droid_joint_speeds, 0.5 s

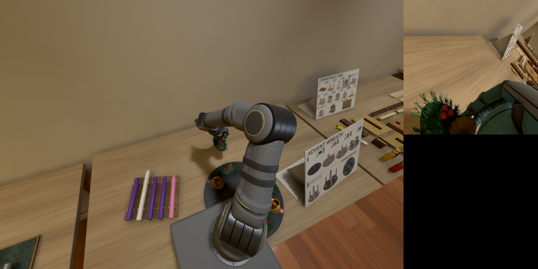R joints 47 33 45 112 105 -60 -59, 468 -159 148, 0 0 -100, 19 -98 0, 18, tips 12 25 104, 17 56 105, 3 55 104. Torso joints 596. Base. Head -22 48. Camera 16 127 767, 62 -25 -74, -37 -93 0

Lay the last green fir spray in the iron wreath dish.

[0.00, 0.00, 0.00, 0.00, 0.00, 0.00, 0.00, 0.95, 0.000, 0.000, 0.000, 0.000, 0.000, 0.000, 0.000, 0.000, 0.000, 0.000, -0.212, 0.145, -0.099, 0.00, 0.00]
